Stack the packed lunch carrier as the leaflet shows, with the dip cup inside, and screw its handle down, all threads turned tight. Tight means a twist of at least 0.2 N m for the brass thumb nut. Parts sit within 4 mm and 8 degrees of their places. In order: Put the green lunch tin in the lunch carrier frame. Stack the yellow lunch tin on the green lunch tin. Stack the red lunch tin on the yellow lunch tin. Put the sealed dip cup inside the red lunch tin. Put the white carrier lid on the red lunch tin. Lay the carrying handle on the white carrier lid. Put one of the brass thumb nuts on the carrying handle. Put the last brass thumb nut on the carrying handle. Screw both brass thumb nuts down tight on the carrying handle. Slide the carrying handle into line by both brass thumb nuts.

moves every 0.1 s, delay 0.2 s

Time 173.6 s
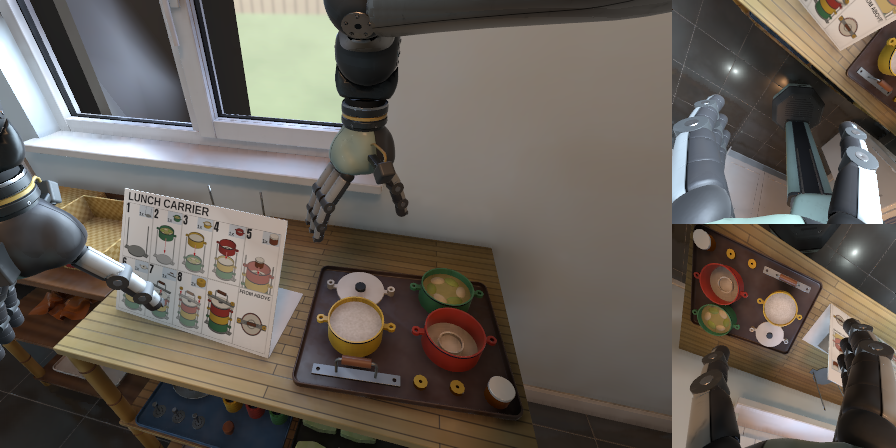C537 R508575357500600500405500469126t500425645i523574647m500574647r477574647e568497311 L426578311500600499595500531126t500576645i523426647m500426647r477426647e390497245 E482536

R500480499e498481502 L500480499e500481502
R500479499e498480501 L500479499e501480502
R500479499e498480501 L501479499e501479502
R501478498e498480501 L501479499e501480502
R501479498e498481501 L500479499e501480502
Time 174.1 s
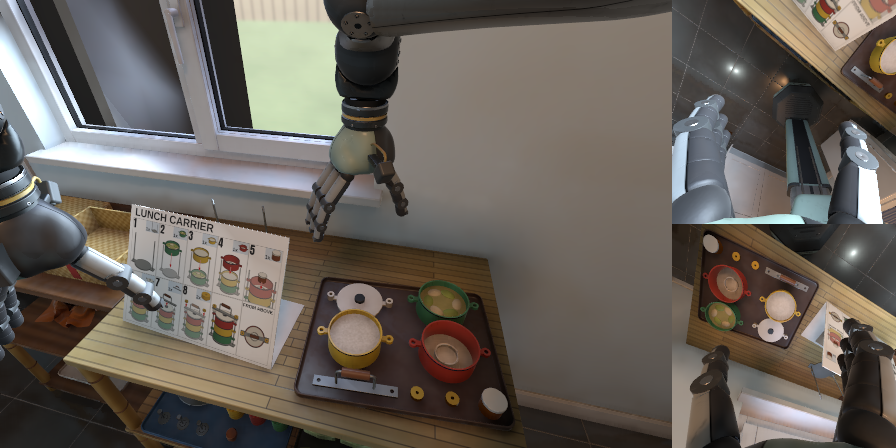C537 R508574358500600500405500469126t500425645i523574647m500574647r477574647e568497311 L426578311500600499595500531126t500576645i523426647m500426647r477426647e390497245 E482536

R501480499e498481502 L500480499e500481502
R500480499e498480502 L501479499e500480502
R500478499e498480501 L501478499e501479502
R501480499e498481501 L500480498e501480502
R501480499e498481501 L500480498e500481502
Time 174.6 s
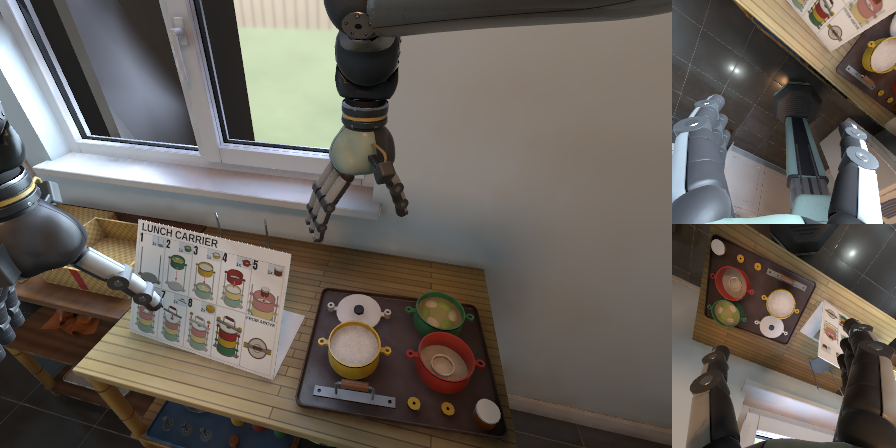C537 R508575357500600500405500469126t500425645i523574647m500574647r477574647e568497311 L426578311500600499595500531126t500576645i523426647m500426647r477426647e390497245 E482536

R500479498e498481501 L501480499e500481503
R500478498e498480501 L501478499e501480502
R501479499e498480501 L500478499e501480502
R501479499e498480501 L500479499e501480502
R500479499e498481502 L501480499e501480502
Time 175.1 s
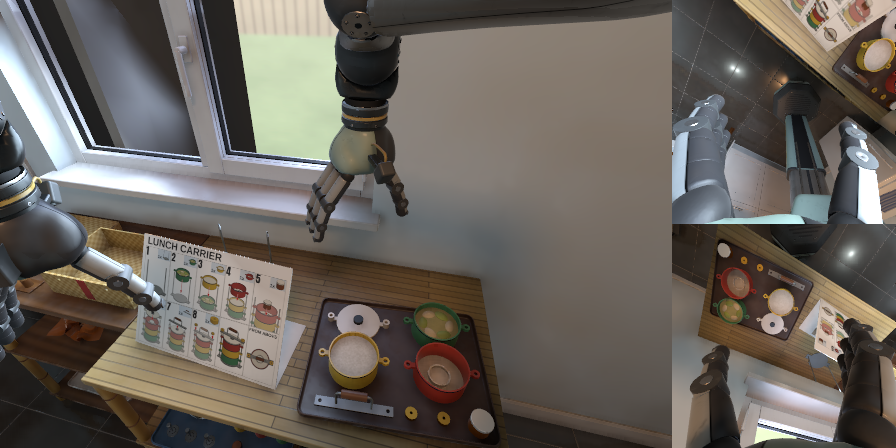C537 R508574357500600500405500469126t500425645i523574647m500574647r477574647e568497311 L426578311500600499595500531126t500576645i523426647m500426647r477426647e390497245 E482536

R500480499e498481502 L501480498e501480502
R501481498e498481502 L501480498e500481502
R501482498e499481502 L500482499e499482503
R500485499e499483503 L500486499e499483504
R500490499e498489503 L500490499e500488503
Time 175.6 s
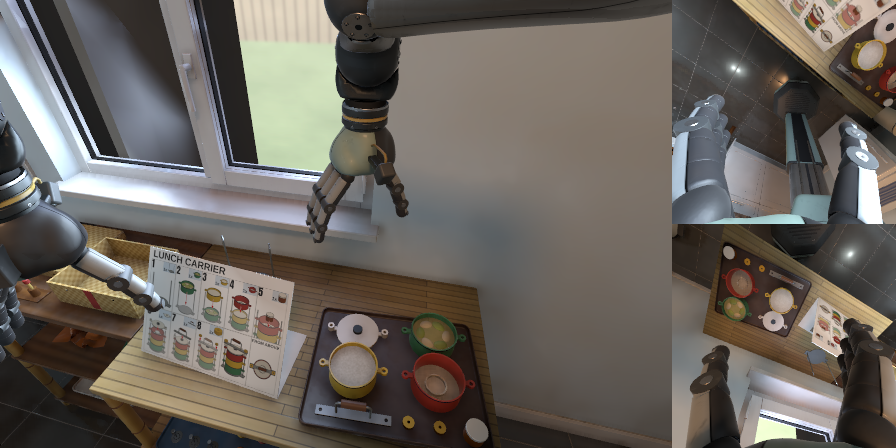C537 R508575357500600500405500469126t500425645i523574647m500574647r477574647e568496311 L426578311500600499595500531126t500576645i523426647m500426647r477426647e390496245 E482536

R501495499e498495502 L501495499e501495503
hold
L501498499
hold
hold
hold
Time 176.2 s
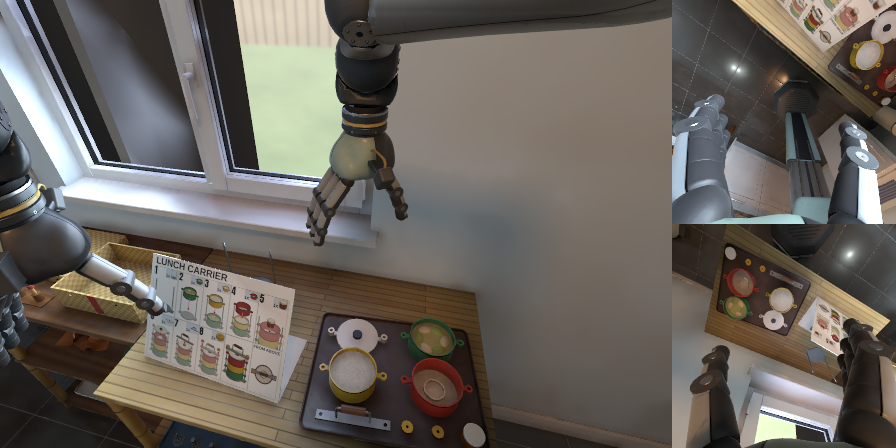C537 R508576357500600500405500469126t500425645i523574647m500574647r477574647e569497312 L426580311500600499595500531126t500576645i523426647m500426647r477426647e390496245 E482536

B501502500
B505506500
B511512500
B517520500
B523526500
B528532500
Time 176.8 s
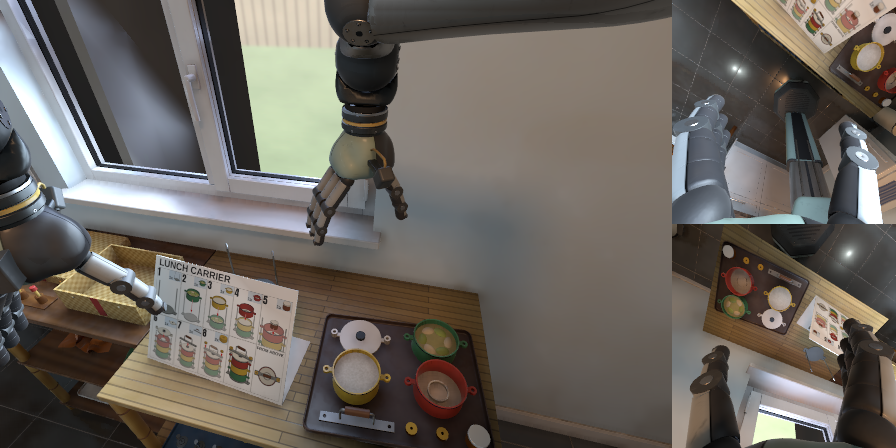C536 R508576358500600500405500469126t500425645i523574647m500574647r477574647e568497312 L425580312499600499595501531126t500576645i523426647m500426647r477426647e389496246 E482536

B532537500
B536541499
B539545499
B542548500
B544550500
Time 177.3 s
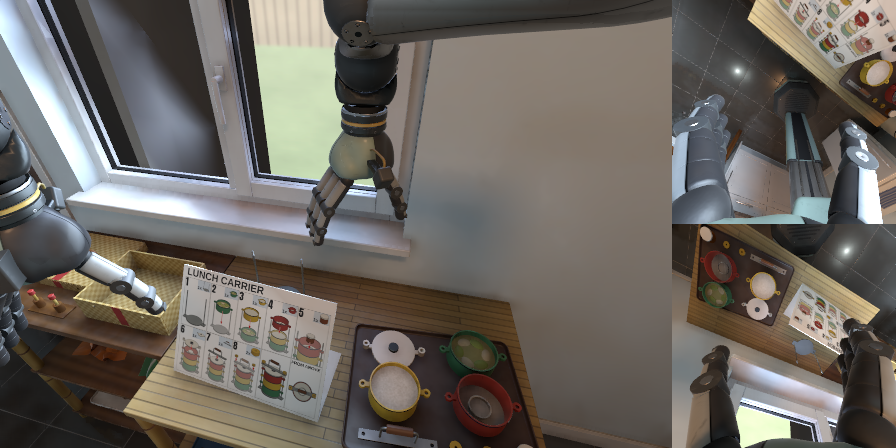C537 R508576358500600500405500469126t500425645i523574647m500574647r477574647e568497312 L426580312500600499595500531126t500576645i523426647m500426647r477426647e390496246 E482536

B545552500
B545553500
B545552500
B544550500
B542549499
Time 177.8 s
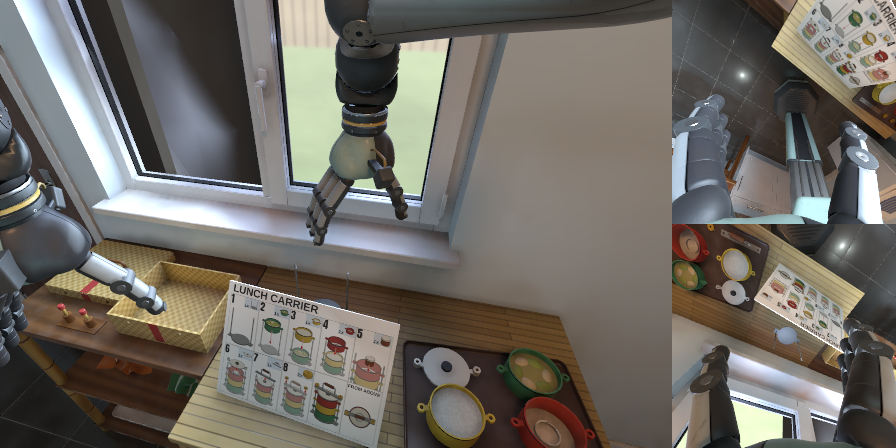C537 R508576358500600500405500469126t500425645i523574647m500574647r477574647e568497311 L426580311500600499595500531126t500576645i523426647m500426647r477426647e390496245 E482536

B539545499
B535541500
B532537500
B527531500
B523526500
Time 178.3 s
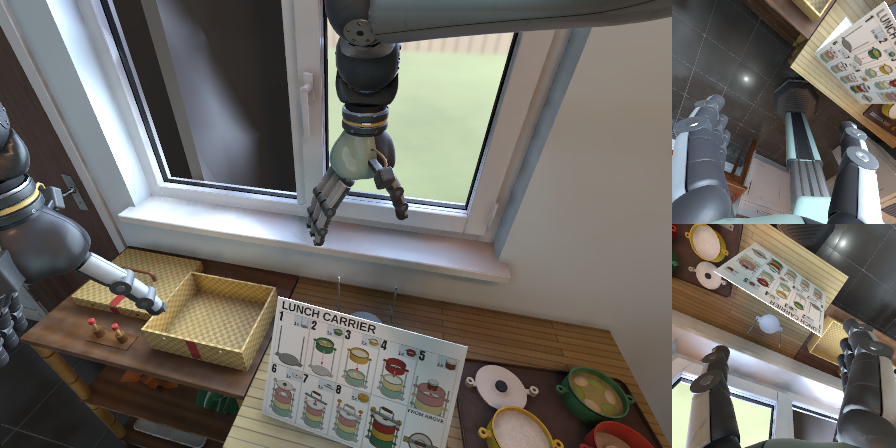C537 R508576357500600500405500469126t500425645i523574647m500574647r477574647e572497310 L426580311500600499595500531126t500576645i523426647m500426647r477426647e393496244 E482536

B517519500
B511513500
B505506500
hold
hold
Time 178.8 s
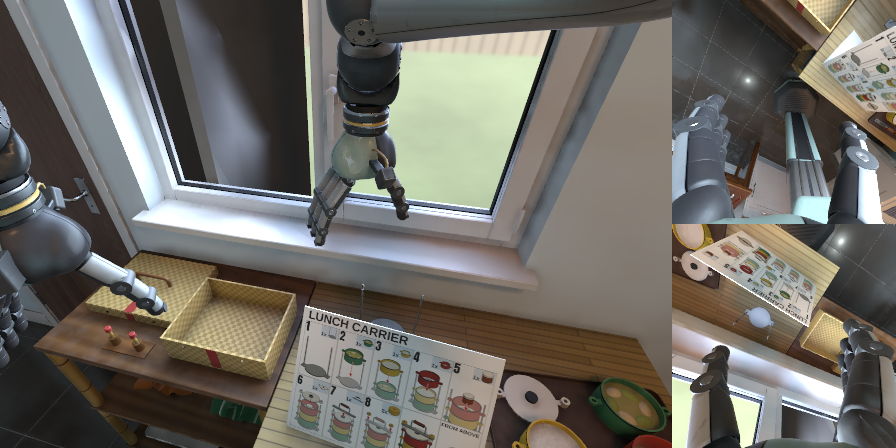C537 R509576357501600500405500469126t500425645i523574647m500574647r477574647e571496310 L427580311500600499595500531126t500576645i523426647m500426647r477426647e391496244 E482536

hold
hold
hold
hold
hold
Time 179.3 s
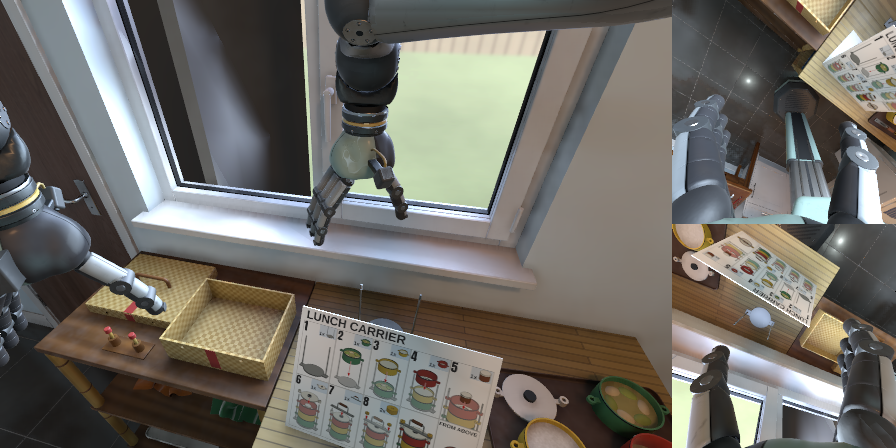C537 R508576358500600500405500469126t500425645i523574647m500574647r477574647e568497312 L426580311500600499595500531126t500576645i523426647m500426647r477426647e389496246 E482536

hold
hold
hold
E488505
E462516
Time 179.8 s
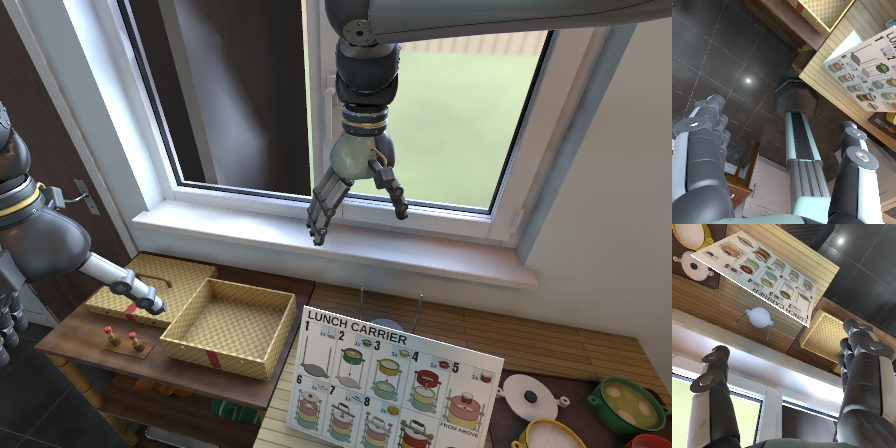C537 R508576357500600500405500469126t500425645i523574647m500574647r477574647e569497312 L426580311500600499595500531126t500576645i523426647m500426647r477426647e390496245 E482536

E429531
E399544
E383551
E384550
E403542
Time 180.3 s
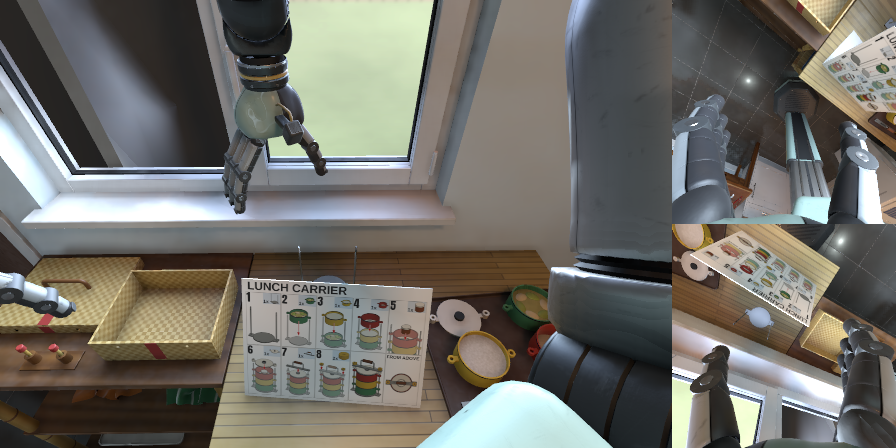C543 R477574356500600500416500446126t500425645i523574647m500574647r477574647e547495327 L408578292500600499584500554126t500576645i523426647m500426647r477426647e390494219 E468542

E437528
hold
hold
hold
hold
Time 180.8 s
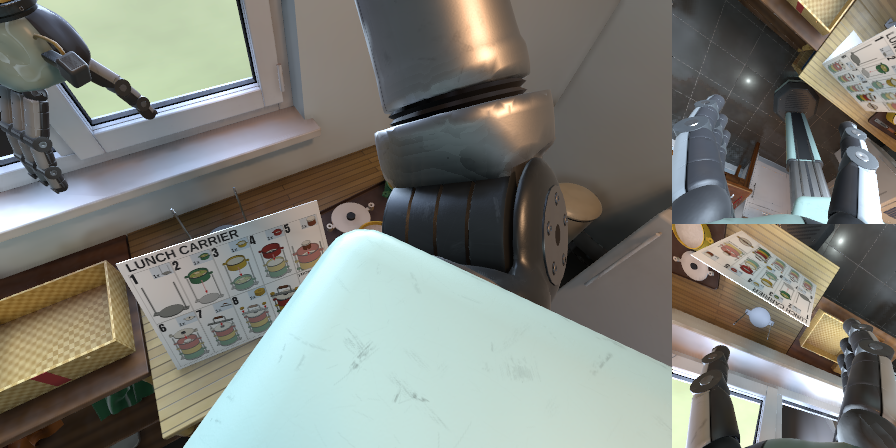C555 R422571334500600500450500414126t500425645i523574647m500574647r477574647e498491340 L391574245500600499550500586126t500576645i523426647m500426647r477426647e408491172 E440554

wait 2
R504504512500497500500
R507510525500493500500
R509521533500490500500
R510531536500487500500
R511538537500486500500
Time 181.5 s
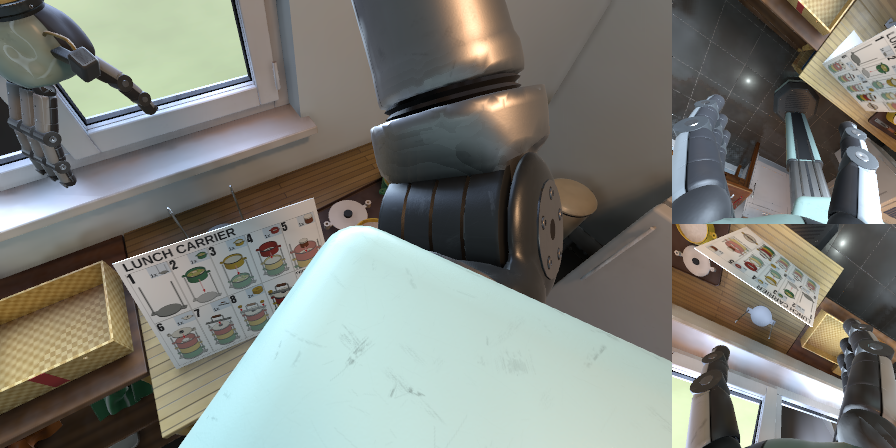C555 R423573339500600500455500411126t500425645i523574647m500574647r477574647e498492342 L391574245500600499550500587126t500576645i523426647m500426647r477426647e408491172 E440554

R510541535500486501500e502524523
R509540532501486501500e501526522
R509541532501486500500e500531522
R509542531501486500500e499534522
R509542530500486501500e500533520
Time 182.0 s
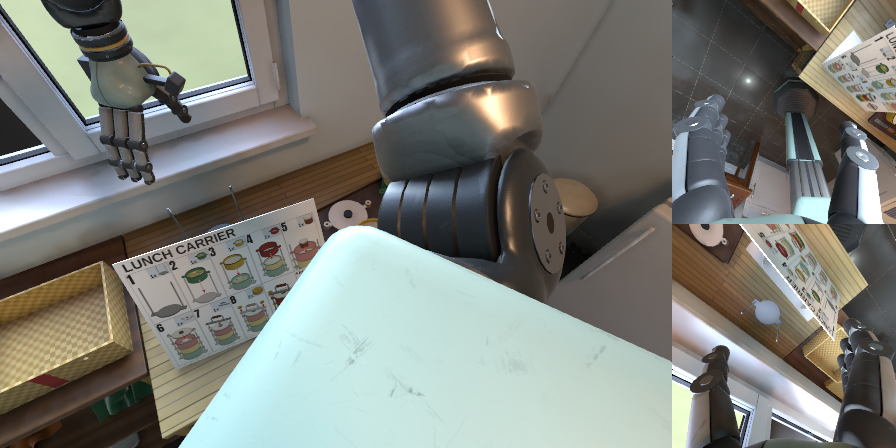C555 R427593358500600500479500402126t500425645i523574647m500574647r477574647e501503353 L391574244500600499550500587126t500576645i523426647m500426647r477426647e408491171 E440554

R508543529500486501500e500534518
R508543528501486500500e498536516
R508543527501486500500e497534513
R507540524500487501500e498533511
R506533518501490500500e497526507
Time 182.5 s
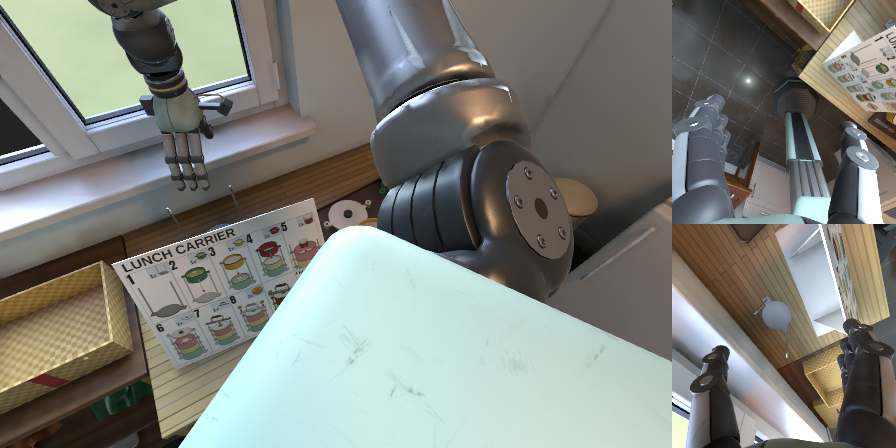C555 R431617375500600500506500400126t500425645i523574647m500574647r477574647e501522364 L391574244500600499550500587126t500576645i523426647m500426647r477426647e408490171 E440554

R504523511501493500500e496519504
R502511504e497511502
hold
hold
hold
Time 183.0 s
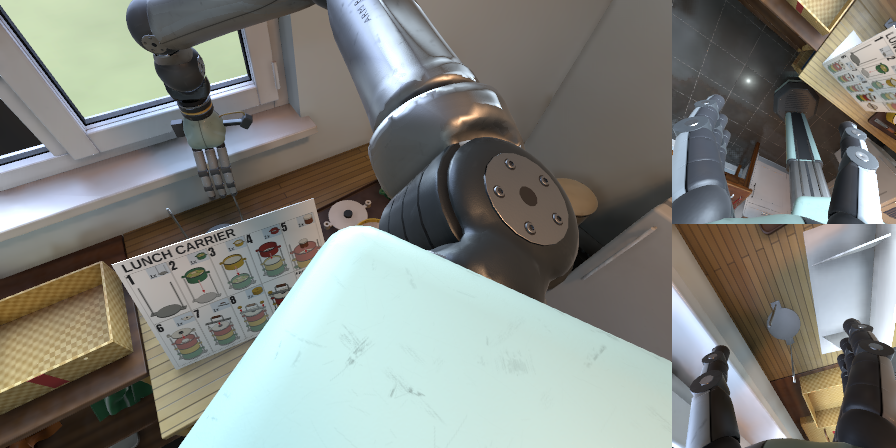C555 R433633384500600500523500403126t500425645i523574647m500574647r477574647e501534367 L391574244500600499550500587126t500576645i523426647m500426647r477426647e408490171 E440554

hold
hold
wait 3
R501498497
hold
hold
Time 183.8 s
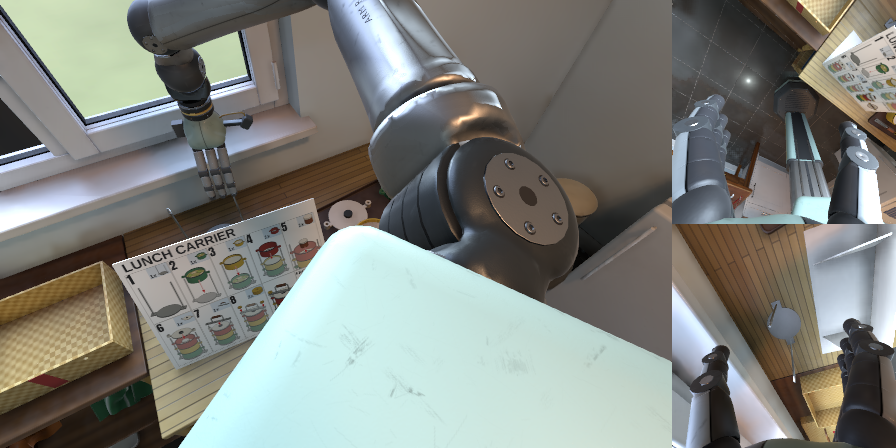C555 R433633385500600500522500403126t500425645i523574647m500574647r477574647e501534368 L391574244500600499550500587126t500576645i523426647m500426647r477426647e408490171 E440554

hold
R514495504500501500500
R528491510500502500500
R541491514500504500500
R548493517500506500500
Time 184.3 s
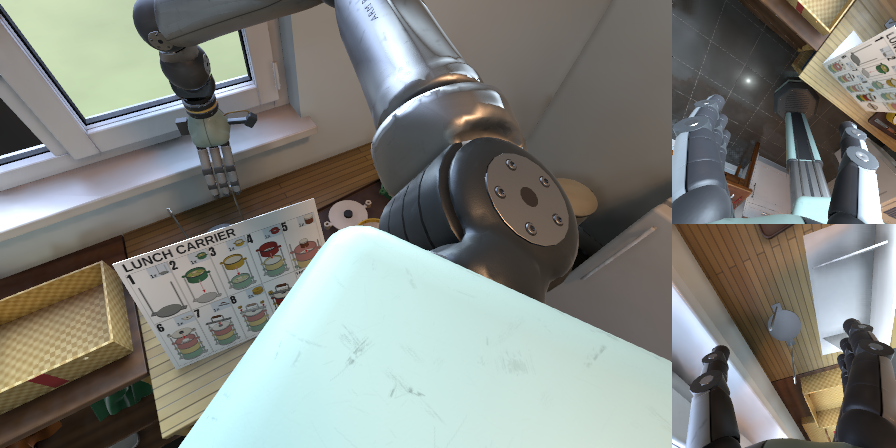C555 R435632385500600500522500402126t500425645i523574647m500574647r477574647e503534368 L391574244501600499550500587126t500576645i523426647m500426647r477426647e409490171 E440554

R551497519500507500500
R550500519500506500500
R549504518500506500500
R549507518500507500500e537509499
R549511518500507499500e533513498
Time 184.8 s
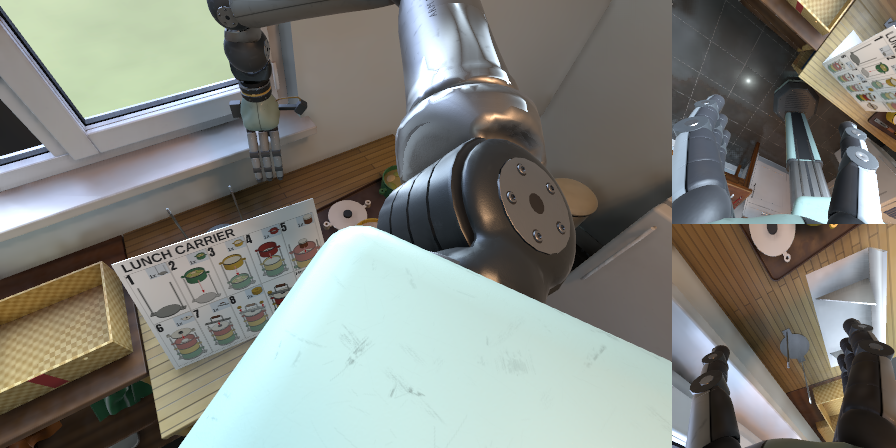C555 R462630396499600500511500401126t500425645i523574647m500574647r477574647e526536372 L391574244500600499550500587126t500576645i523426647m500426647r477426647e408491171 E440554

R548513518500506499500e533520497
R549516517500506499500e532522496
R547517517501506500500e528522495
R547519517501507500500e525520494
R546521517500507499500e521516495
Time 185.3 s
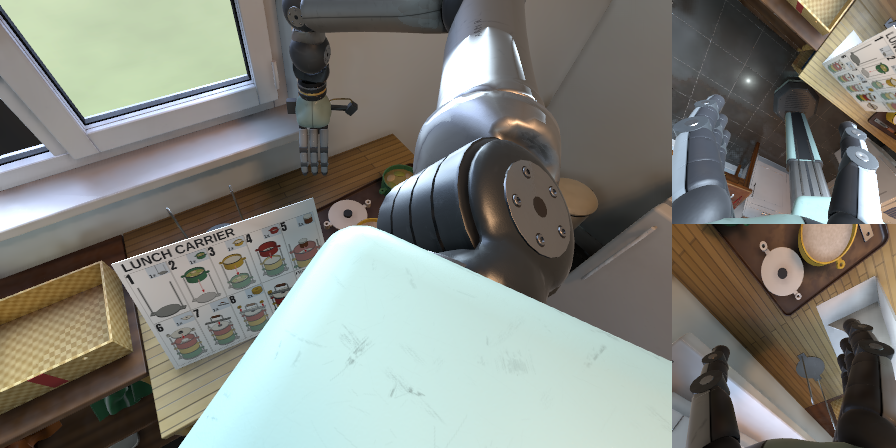C555 R488638407499600500498500400126t500425645i523574647m500574647r477574647e547546370 L391574244500600499550500587126t500576645i523426647m500426647r477426647e408491171 E440554

R544523516500506499500e515513494
R544525516501506500500
R543526516501507500500
R543526515501507500500
R542528515501506500500
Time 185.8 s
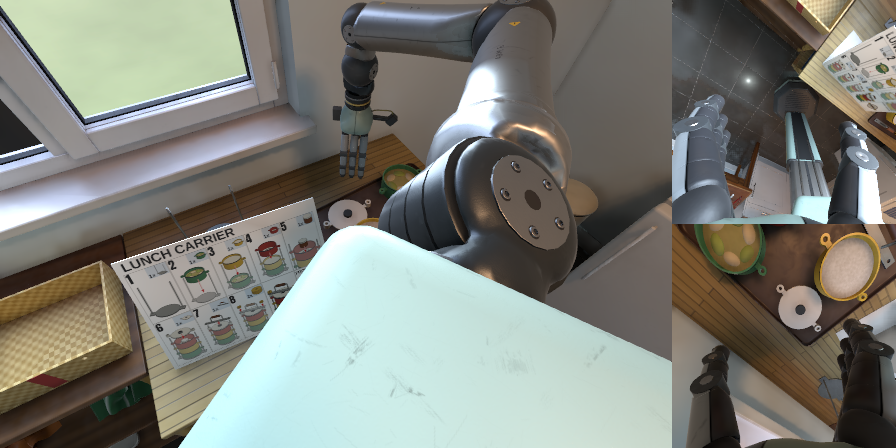C555 R513651417499600500486500401126t500425645i523574647m500574647r477574647e559555366 L391574244501600499550500587126t500576645i523426647m500426647r477426647e408490171 E440554

R542530515501506500500
R540530515501506499500
R538530514501506500500
R536530514501506500500e482510506
R534529513501506500500e482517506
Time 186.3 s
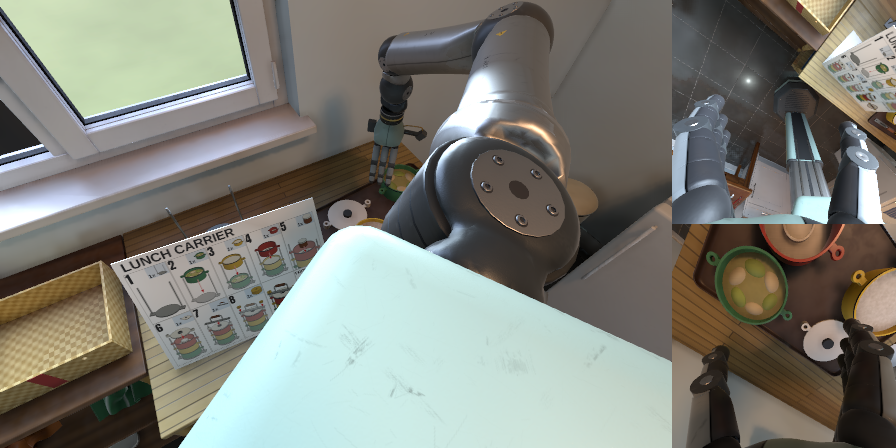C555 R533666426500600500475500403126t500425645i523574647m500574647r477574647e559557366 L391574244500600499550500587126t500576645i523426647m500426647r477426647e407490171 E440554

R532529510501506500500e482522506
R527525507500504500500e483521504
R517516503e489515501
hold
hold
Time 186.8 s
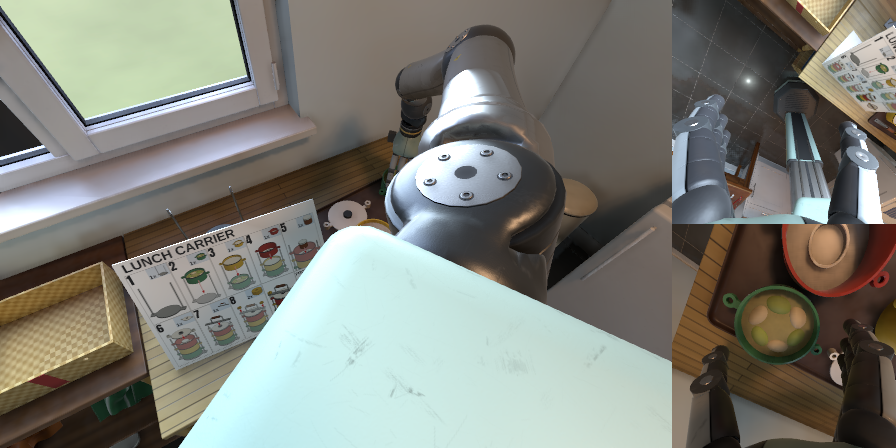C555 R549683432500600499466499406126t500425645i523574647m500574647r477574647e551565368 L391575244500600499550500587126t500576645i523426647m500426647r477426647e407490171 E440554

hold
hold
hold
hold
hold
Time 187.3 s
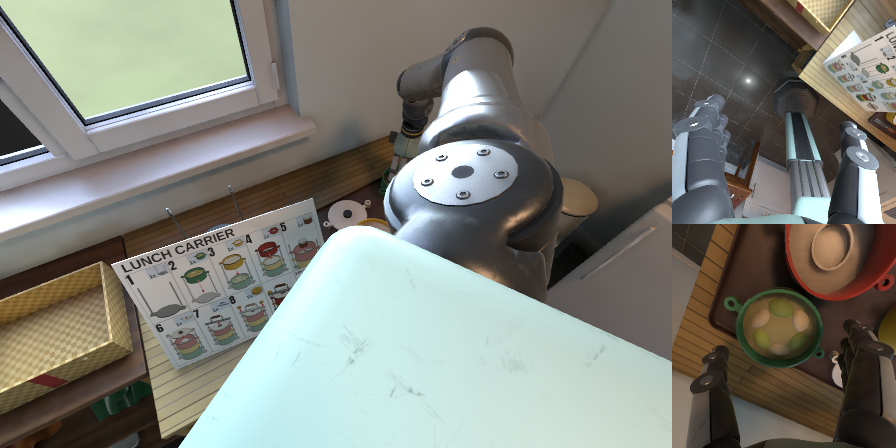C555 R550683432500600500466500406126t500425645i523574647m500574647r477574647e551566369 L391574244500600499550500587126t500576645i523426647m500426647r477426647e407491171 E440554

R502506501501501500500
R504514502501502499500
R502518501
R500519500
R500516499
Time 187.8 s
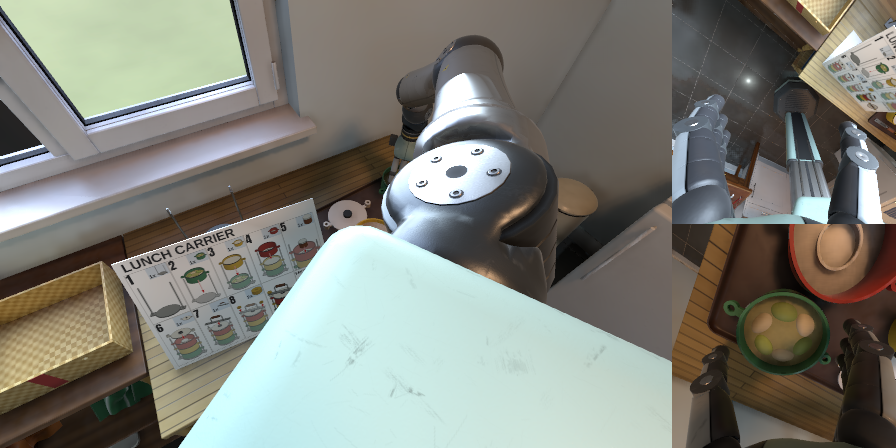C555 R551687433501600500464500407126t500425645i523574647m500574647r477574647e549569369 L391574244500600499550500587126t500576645i523426647m500426647r477426647e407491171 E440554

R501512499
hold
R500500498
hold
hold
